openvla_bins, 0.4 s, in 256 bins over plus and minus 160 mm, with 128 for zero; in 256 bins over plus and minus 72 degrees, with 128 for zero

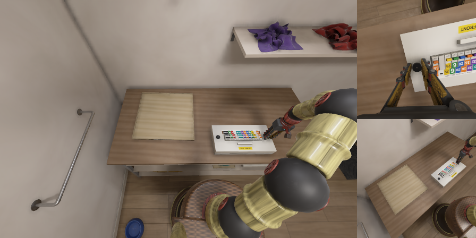R 618 118 941, 0 54 84, -99 -12 8, 30. Base. Camera 1760, 0 -54 -84

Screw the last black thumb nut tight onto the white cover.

128 128 128 128 128 128 28 128 128 128
